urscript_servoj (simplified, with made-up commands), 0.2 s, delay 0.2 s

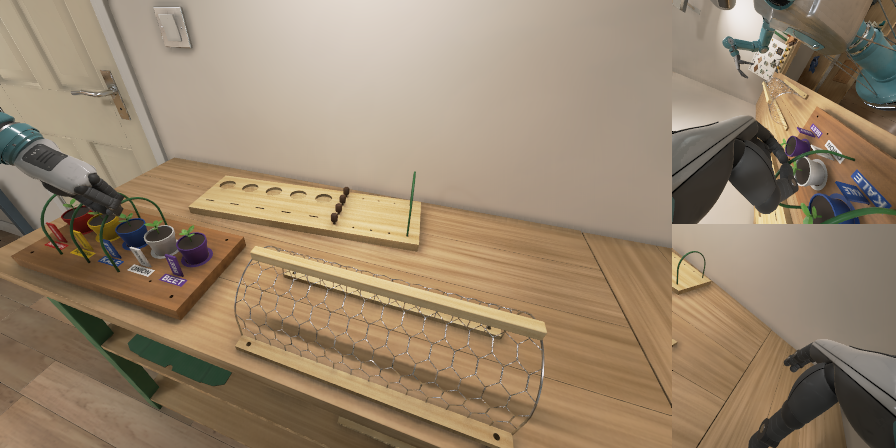R joints 89 54 -27 118 70 -115 43, 502 -308 239, 0 0 -100, 100 0 0, 96, tips 15 -12 123, 21 106 124, 4 106 125. L joints 80 101 -61 74 141 -92 -110, 390 567 130, 34 -8 -94, -14 98 -13, 0, tips 18 -36 106, 19 -53 108, 6 -45 63. Torso joints 172. Base. Head 27 37. Camera 206 40 417, 70 37 -61, 46 -89 0
right: servoj([1.5554, 0.9451, -0.4797, 2.0512, 1.2275, -2.0121, 0.7444])
right: rq_move(0)
right: set_thumb([0.015, -0.012, 0.123])
right: set_index([0.021, 0.106, 0.124])
right: set_middle([0.004, 0.106, 0.125])
left: servoj([1.4004, 1.7671, -1.0688, 1.2936, 2.4626, -1.6019, -1.9194])
left: rq_move(255)
left: set_thumb([0.018, -0.036, 0.106])
left: set_index([0.019, -0.053, 0.108])
left: set_middle([0.006, -0.045, 0.063])
set_torso([0.172])
set_base([0.000, 0.000, 0.0000])
set_head([0.4789, 0.6530])

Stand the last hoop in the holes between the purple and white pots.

left: servoj([1.4001, 1.7674, -1.0692, 1.2939, 2.4633, -1.6010, -1.9201])
left: rq_move(236)
left: set_thumb([0.018, -0.031, 0.106])
left: set_index([0.018, -0.062, 0.108])
left: set_middle([0.006, -0.045, 0.069])
set_base([0.000, 0.000, 0.0004])
set_head([0.4770, 0.6546])
